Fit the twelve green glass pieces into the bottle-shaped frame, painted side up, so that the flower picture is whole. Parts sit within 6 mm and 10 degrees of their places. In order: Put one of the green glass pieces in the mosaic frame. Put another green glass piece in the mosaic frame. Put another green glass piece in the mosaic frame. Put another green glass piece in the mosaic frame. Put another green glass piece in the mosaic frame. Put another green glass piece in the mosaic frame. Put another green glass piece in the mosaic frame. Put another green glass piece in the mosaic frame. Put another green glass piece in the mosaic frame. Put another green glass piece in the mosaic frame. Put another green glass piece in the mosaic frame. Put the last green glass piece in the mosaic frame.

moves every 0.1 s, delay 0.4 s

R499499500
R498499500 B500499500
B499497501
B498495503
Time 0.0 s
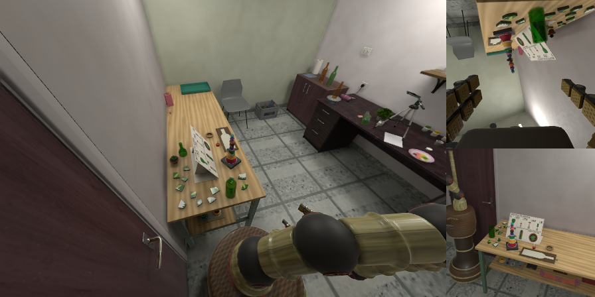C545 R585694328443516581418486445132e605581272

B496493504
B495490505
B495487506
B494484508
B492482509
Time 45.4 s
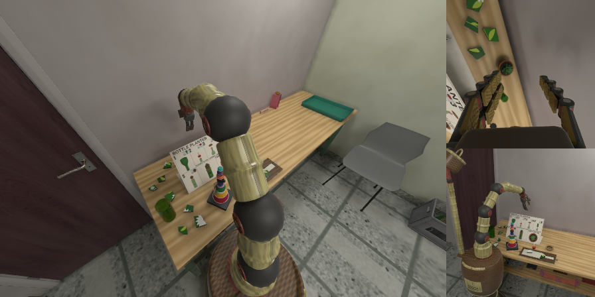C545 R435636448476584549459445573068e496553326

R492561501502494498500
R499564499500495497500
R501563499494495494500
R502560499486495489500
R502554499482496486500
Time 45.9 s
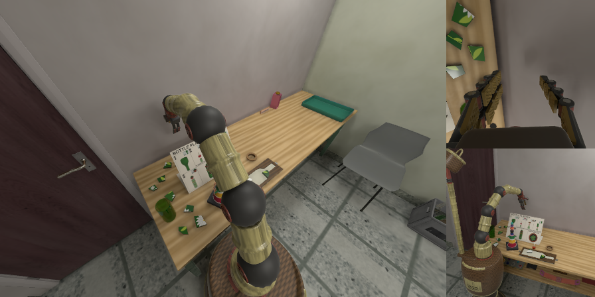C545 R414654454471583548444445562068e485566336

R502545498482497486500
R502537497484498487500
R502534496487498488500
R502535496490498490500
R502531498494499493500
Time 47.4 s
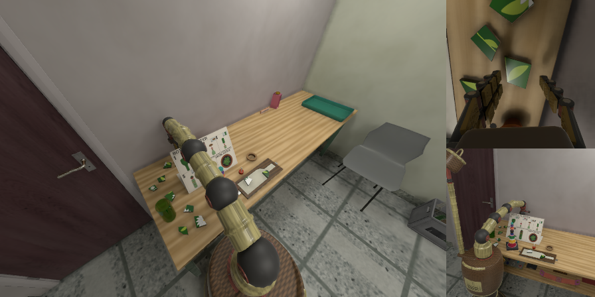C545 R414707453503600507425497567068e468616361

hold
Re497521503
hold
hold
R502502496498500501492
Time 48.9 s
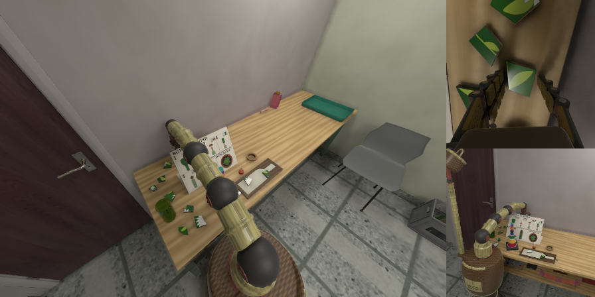C545 R415714452500600502425499567060e469622363

hold
hold
R501488498501501501495
R501478498503502502500
R501468499507503505500
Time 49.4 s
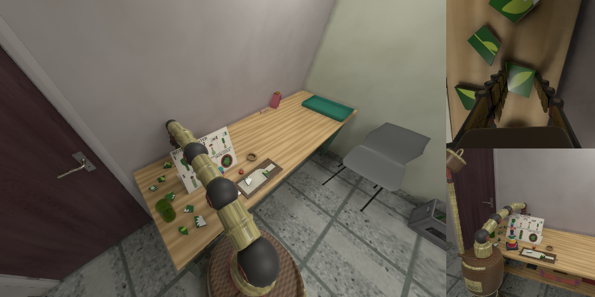C545 R414714452500600502425499567048e469623363

R501466498509504507500
R501462499511505508500
R500459500515506511500
R499455501519507514500
R500448500519509516500
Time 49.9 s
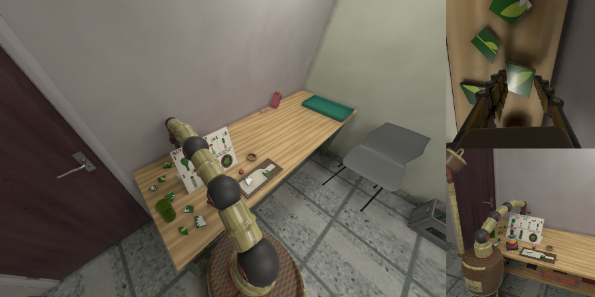C545 R415704452494599511429488569048e472606358

R501441500517510516500
R501436500510511513500
R501435500501511509500
R501435500496511507500
R504435500495512506500
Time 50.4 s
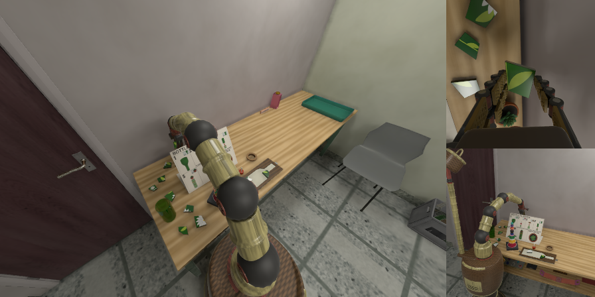C545 R414678453473586544448448568048e483576341

R515441495495514506500
R529451489495516507500
R543468484495517507500
R555484481495518507500
R560495479494520507500
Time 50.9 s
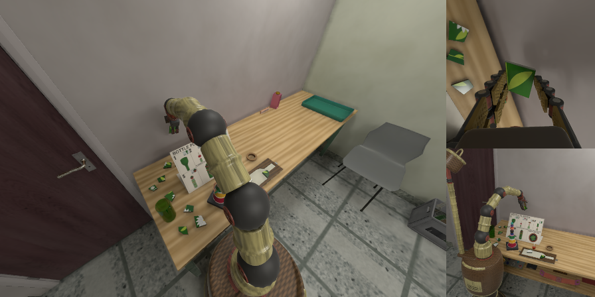C545 R417644452472583548473445579048e489562331

R560498479494521507500
R559498479494521506500
R560498479494521506500
R560498478495522507500
R560499478495523507500
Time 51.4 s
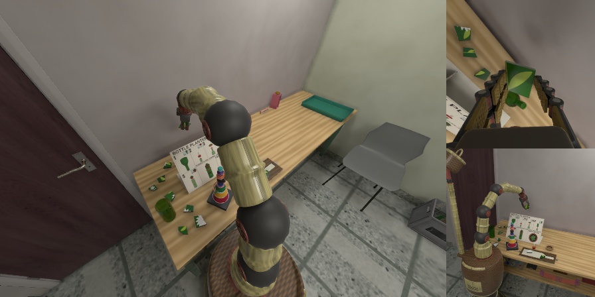C545 R445636442476583550511452587048e503549317

R560499479496523507500
R559499479496523507500
R559501479496524507500
R559502479496525507500
R559503479496525507500
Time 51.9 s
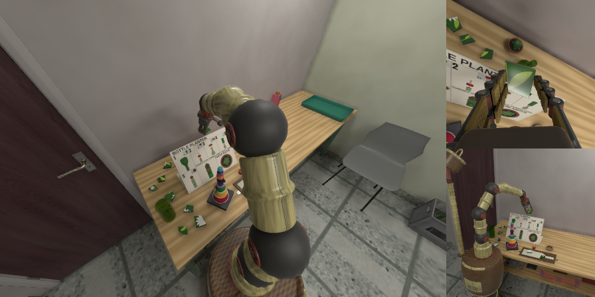C545 R477636431484585551552464577048e515542302

R559504478495525506500
R559506478494525506500
R558507479494525506500
R558509480494526506500
R558512479494526506500
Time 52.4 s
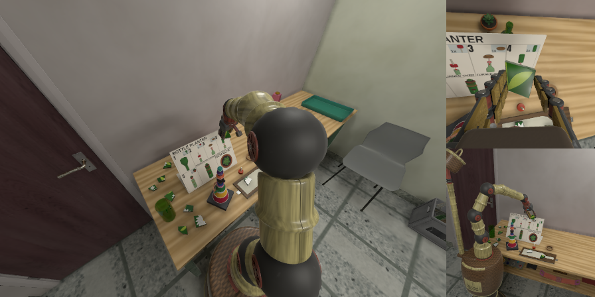C545 R508638420494587550586479547048e522539290

R557516479495526506500
R555520479496526505500
R551527480497525505500
R547535482498524505500
R540544485498522505500
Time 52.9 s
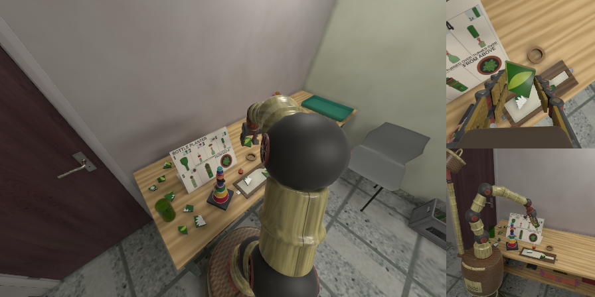C545 R537643410503591542599493508048e525539287

R530553488497520504500
R519557491493517505500
R510560493487514507500
R505560495483512508500
R501557496482511507500
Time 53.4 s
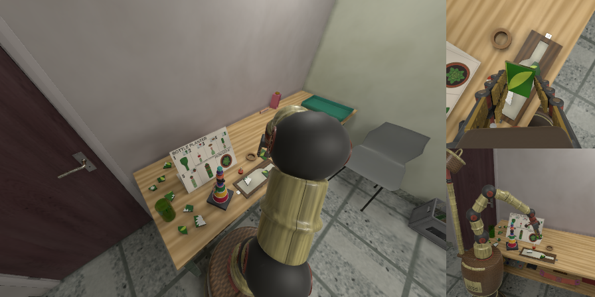C545 R562666401510594534592505461048e531543296

R500548497486508505500
R499539497491505504500
R499529496496503502500
R500519497499502501500
R500509499
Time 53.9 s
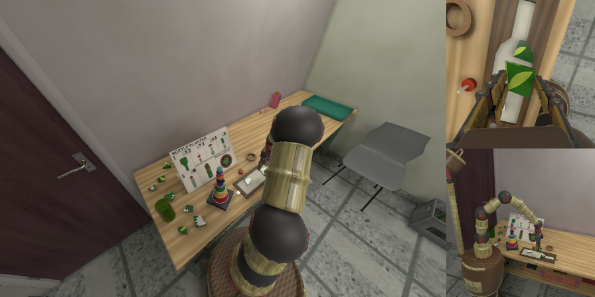C545 R565698399502600504580501440048e541557323

hold
R500499499
hold
hold
hold
